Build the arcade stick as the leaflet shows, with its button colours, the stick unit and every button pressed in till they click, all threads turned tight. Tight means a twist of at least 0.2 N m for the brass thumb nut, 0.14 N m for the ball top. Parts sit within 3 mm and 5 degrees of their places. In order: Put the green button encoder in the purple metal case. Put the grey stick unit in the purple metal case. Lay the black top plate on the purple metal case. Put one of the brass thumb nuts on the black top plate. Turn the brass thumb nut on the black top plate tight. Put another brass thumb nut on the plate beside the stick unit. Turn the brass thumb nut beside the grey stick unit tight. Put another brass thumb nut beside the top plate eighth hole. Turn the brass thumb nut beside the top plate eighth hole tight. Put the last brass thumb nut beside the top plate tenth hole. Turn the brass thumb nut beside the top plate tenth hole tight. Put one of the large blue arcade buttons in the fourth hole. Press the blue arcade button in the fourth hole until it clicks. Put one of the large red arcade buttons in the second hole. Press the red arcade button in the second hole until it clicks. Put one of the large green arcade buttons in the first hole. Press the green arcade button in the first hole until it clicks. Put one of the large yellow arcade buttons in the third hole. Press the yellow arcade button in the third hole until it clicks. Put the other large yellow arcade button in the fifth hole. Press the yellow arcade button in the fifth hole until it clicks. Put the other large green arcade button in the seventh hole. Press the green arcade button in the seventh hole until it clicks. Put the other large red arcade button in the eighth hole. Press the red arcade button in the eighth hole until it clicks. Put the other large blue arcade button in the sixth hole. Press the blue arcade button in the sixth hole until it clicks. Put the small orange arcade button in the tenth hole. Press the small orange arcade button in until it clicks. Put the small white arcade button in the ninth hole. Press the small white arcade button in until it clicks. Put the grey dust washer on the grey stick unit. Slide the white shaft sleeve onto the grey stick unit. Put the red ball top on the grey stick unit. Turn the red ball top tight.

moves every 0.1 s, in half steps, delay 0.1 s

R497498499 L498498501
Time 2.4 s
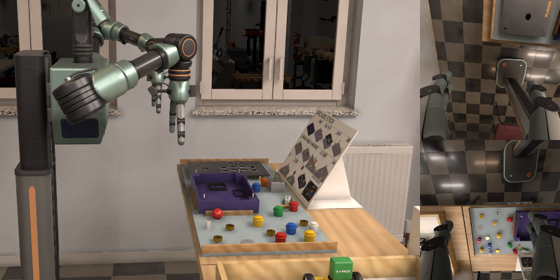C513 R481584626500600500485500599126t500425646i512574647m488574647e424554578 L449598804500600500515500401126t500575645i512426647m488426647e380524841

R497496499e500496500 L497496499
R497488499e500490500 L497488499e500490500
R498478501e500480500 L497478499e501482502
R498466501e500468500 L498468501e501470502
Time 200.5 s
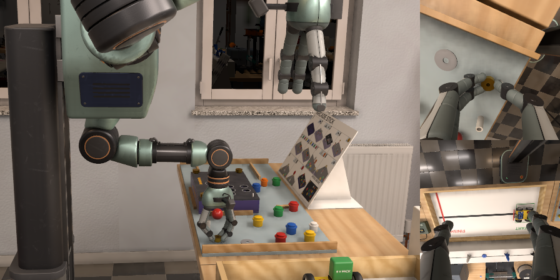C513 R534528449500600500489500599126t500425646i512574647m488574647e476496403 L509653615500600500410500457013t500514643i512486646m488484646e430586609

L528468560500418500500
L537474575500400500500
L536478578500394500500
L539480579500392500500
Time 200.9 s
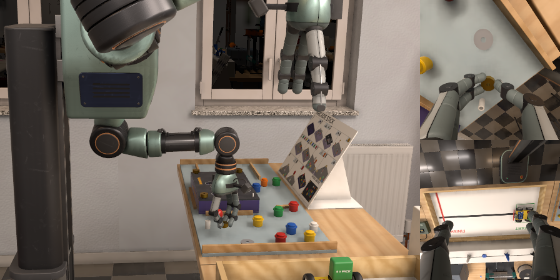C513 R535527449500600500489500599126t500425646i512574647m488574647e476496403 L514646626500600500442500418013t500514643i512486646m488484646e435585622

L538480577500392500500
L537480575500394500500
L537480575502394499500
L537480575502394499500
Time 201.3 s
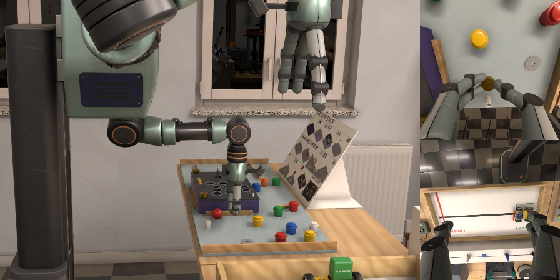C513 R535527450500600500489500599126t500425646i512574647m488574647e476497403 L523643642499600499514500401012t500514643i512486646m488484646e444580637

L538480577500392500500
L537480575500394500500
L538480573502398499500
L535482568502404499500
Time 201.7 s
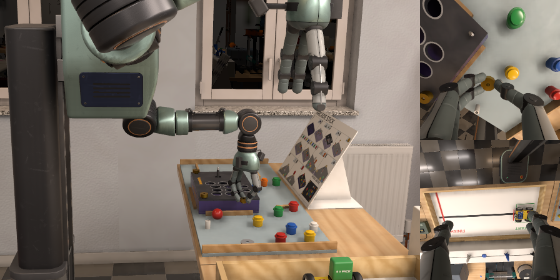C513 R535527450500600500489500599126t500425646i512574647m488574647e476497403 L531639657499600499578500437012t500514643i512486646m488484646e453576645

L527486558502418499500
L520492544500436500500
L515496531500454500500
L507500517500476500500
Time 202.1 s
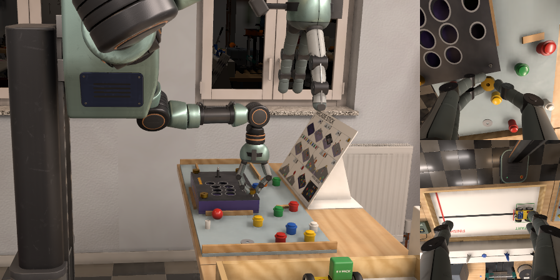C513 R535527450500600500489500599126t500425646i512574647m488574647e476497403 L537636669500600499600500491012t500514643i512486646m488484646e461572649

L501500506502492499500
Lt500472485i500525488
hold
hold
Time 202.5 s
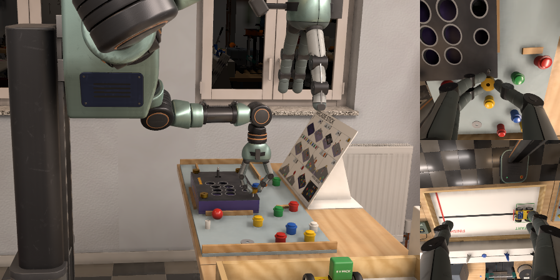C513 R535527450500600500489500599126t500425646i512574647m488574647e476497403 L538637672500600500600500502012t500514643i512486646m488484646e462572649

hold
hold
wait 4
L497496499
hold
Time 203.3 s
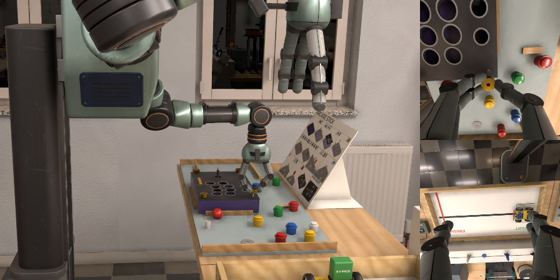C513 R535527450500600500489500599126t500425646i512574647m488574647e476497403 L538637672500600500600500502013t500515644i512486646m488484646e462572649

hold
L497498499
hold
L498498501
L497500515
L498500529m500526487
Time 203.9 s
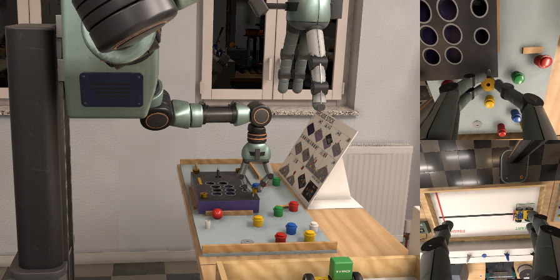C513 R535527450500600500489500599126t500425646i512574647m488574647e476497403 L538636672500600500600500502013t500515644i512486646m488484646e462572649

L497502524
L499502510
L498506501
L497506499
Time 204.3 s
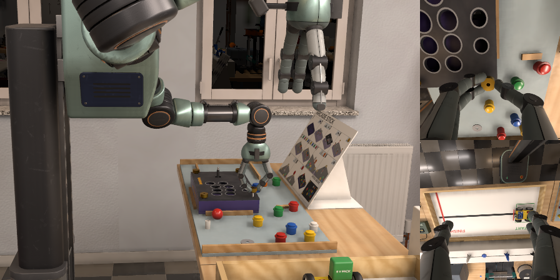C513 R535527450500600500489500599126t500425646i512574647m488574647e476497403 L538637675500600500600500502012t500515644i512486646m488484646e463571651

L497508499
L497508499
hold
hold
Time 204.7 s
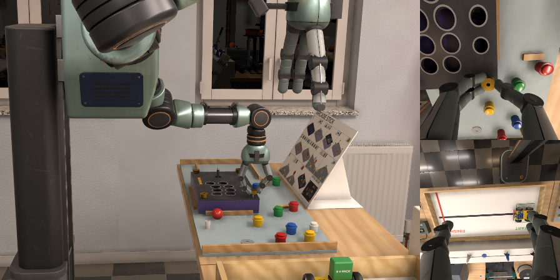C513 R535527450500600500489500599126t500425646i512574647m488574647e476497403 L538639675500600500600500502012t500515644i512486646m488484646e463571650

hold
L497502499500510500500
L497506499500528500500
L499504498500568500500
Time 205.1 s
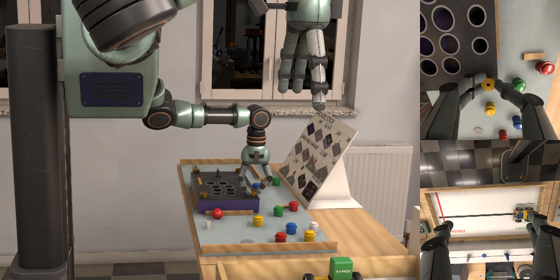C513 R535527450500600500489500599126t500425646i512574647m488574647e476497403 L538640675500600500600500497012t500515644i512486646m488484646e463571650

L498500496500602500500
L498498496500620500500
L496498497499626498500
L496498497497624499500
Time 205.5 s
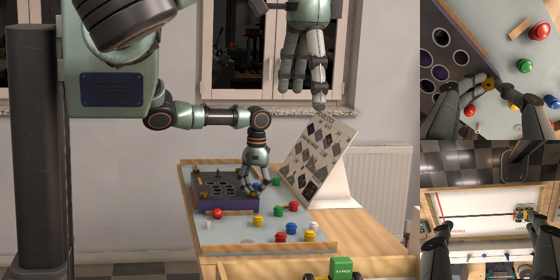C513 R535527450500600500489500599126t500425646i512574647m488574647e476497403 L538640675499600500574501433013t500515644i512486646m488485645e464572649

L495498498500626500500
L495498498500624500500
L496498500499624498500
L496498500497626499500
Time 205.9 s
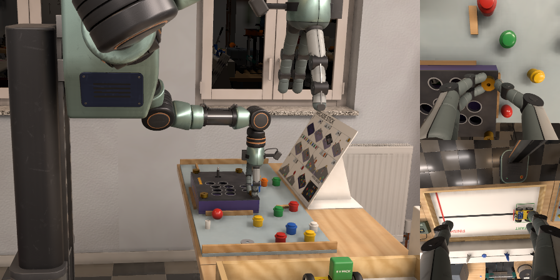C513 R535527450500600500489500599126t500425646i512574647m488574647e476497403 L538640674500600500496500400013t500515644i512486646m488485645e463572649

L496498500500622500500
L496500502500620500500
L495500503500620500500
L496498502500618500500
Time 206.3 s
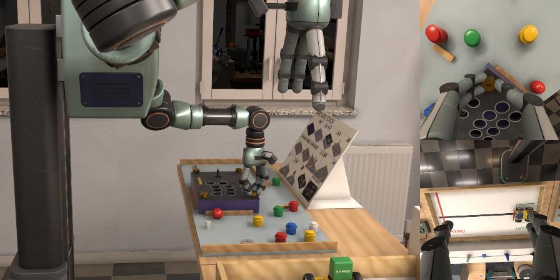C513 R535527450500600500489500599126t500425646i512574647m488574647e476497403 L537640675500600500422500437012t500515644i512487646m488485645e462572649

L497498504500620500500
L497498504498618501500
L497498504500620500500
L497500504500622500500
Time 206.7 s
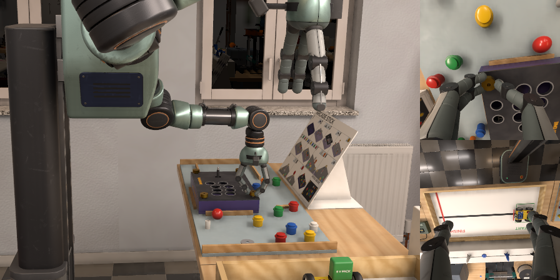C513 R535527450500600500489500599126t500425646i512574647m488574647e476497403 L537640675500600500401500515013t500515644i512487646m488485645e462572650

L499500503500622500500
L500498504500618500500
L500498504500620500500
L501500502500618500500
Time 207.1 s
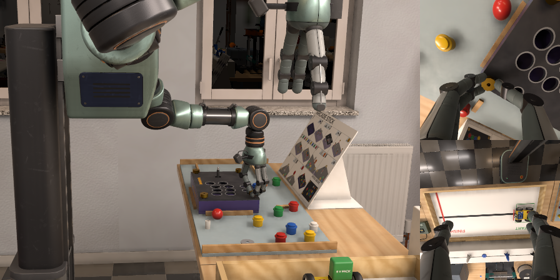C513 R535527449500600500489500599126t500425646i512574647m488574647e476497403 L537640675500600500446500584012t500515644i512486646m488485645e463571650

L501500502500618500500
L501498502499620498500
L503500501499620498500
L502500499500618500500
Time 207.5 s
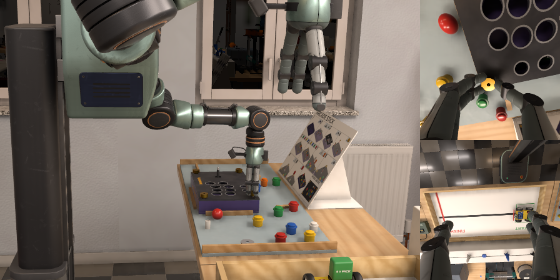C513 R535527450500600500489500599126t500425646i512574647m488574647e476497403 L537640676500600499527501596012t500515644i512486646m488485645e463571650

L502498499500618500500
L502500499499610498500
L500500500499568498500
hold
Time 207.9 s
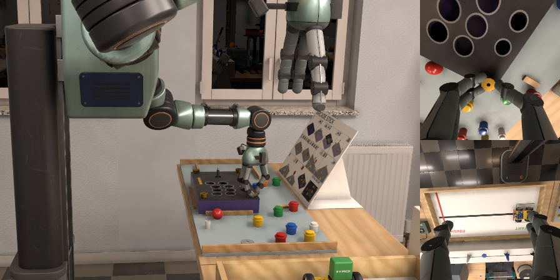C513 R535527450500600500489500599126t500425646i512574647m488574647e476497403 L538640676499600499587501550012t500515644i512486646m488485645e464571649

hold
Lt500473485i500523489m500524488
L499498498502496499500t500486494i500511495m500512495
L499498498502492499500t500501500i500500501m500500501
L499498498500490500500t500502500i500499500m500499500
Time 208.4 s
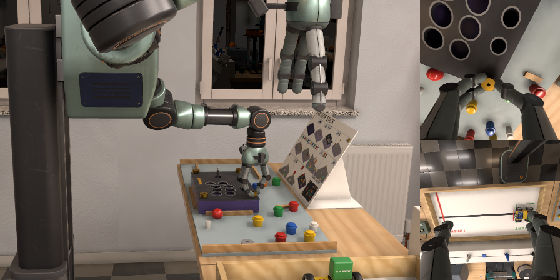C513 R534527450500600500489500599126t500425646i512574647m488574647e476497403 L538640676500600500589501546013t500515644i512486646m488485645e464571649

L497498499500490500500t500503500i500498500m500498500
L499500498500490500500t500503499i500497499m500497499
L500498500500484500500t500503500i500496500m500497500
L498498501500448500500m500497500
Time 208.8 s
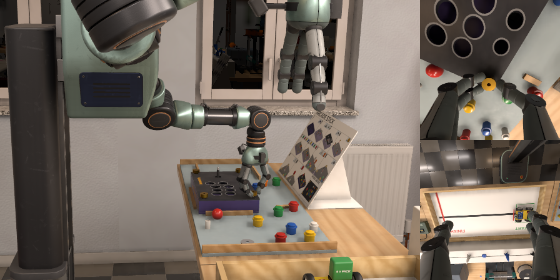C513 R535527450500600500489500599126t500425646i512574647m488574647e476497403 L538640676499600500585500552019t500519644i512483646m488482646e464572649

L496498502500406500500t500501500i500498500m500499500
L496498500500384500500
L496498500500380500500t500501500i500498500m500499500
L496498500500378500500t500502501i500497500
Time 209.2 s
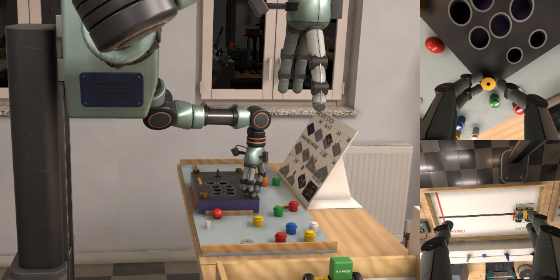C513 R535527450500600500489500599126t500425646i512574647m488574647e476497403 L538640676500600500546501589024t500521644i512480646m488480646e464571649

L496498500500376500500m500498500
L496498500500378500500t500502501m500498501
L496498500501380502500i500499501
L496500500501378502500
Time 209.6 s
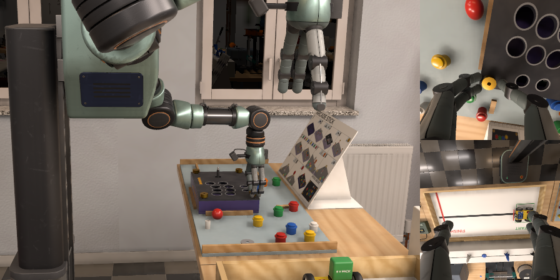C513 R535527450500600500489500599126t500425646i512574647m488574647e476497403 L538640676500600499463501593028t500523645i512478646m488478646e463571650

L496500497500376500500t500501500
L496498497502378499500
L497498499500378500500
L497498499500378500500
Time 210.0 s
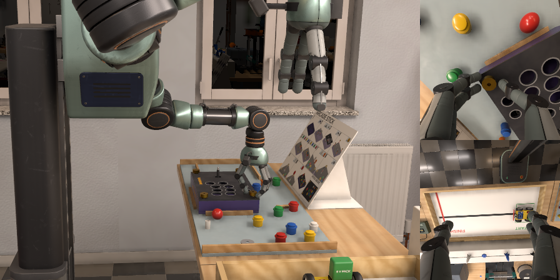C513 R535527450500600500489500599126t500425646i512574647m488574647e476497403 L537640675500600500406500534030t500524645i512477647m488477647e463571650

L499498498500378500500
L499498498500380500500
L499498498500378500500
L499498498500378500500
